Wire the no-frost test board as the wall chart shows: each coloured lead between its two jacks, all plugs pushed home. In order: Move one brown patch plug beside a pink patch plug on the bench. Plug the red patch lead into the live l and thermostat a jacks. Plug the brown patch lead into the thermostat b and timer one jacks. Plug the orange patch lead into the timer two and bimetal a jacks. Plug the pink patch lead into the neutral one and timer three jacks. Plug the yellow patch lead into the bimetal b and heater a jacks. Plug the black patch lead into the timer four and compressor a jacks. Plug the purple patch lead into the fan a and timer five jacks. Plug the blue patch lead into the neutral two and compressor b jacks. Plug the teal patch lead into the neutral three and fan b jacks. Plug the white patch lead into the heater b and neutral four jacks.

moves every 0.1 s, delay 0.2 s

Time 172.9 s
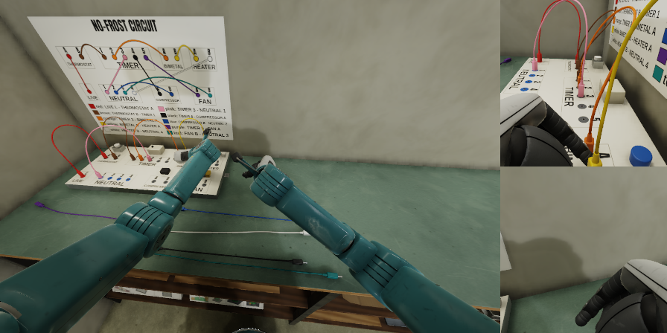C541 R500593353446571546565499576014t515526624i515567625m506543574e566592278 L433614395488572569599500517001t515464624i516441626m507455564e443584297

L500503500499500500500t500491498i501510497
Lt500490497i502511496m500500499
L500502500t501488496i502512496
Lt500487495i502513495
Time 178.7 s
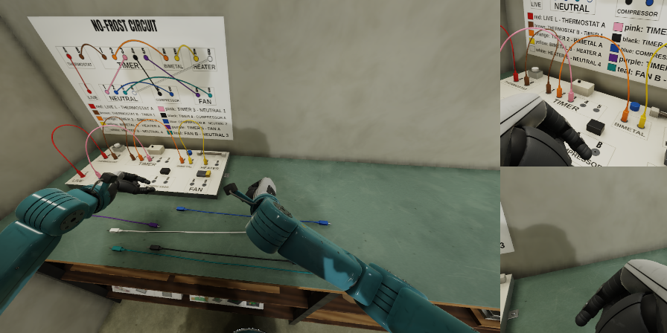C541 R498596332446571546565499576014t515526624i515567625m506543574e567600270 L420597338553571546565500424013t515473624i515433625m506457574e383589234

R543500501507497482500e539490501 L533501504509505516500
R544501500507497481500e540489498 L534501505510504517500
R542502499505498480500e537488496 L533502503508503517500
R541502500504499480500e533487496 L533501503507502518500
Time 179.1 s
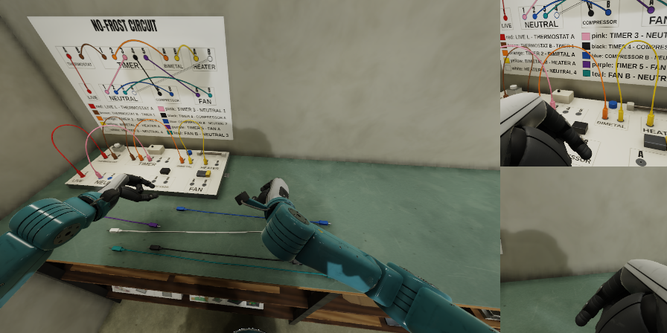C541 R510596331457576549561484578014t515526624i515567625m506543574e578597269 L427597335548575544552516416013t515473624i515433625m506457574e382587231

R540502501503499480500e531486496 L533502504506502519500
R540503501502500480500e530487495 L533504504505501519500
R539504500500501480500e526486495 L532504505503500520500
R538505501498501481500e522486497 L531504505501500520500
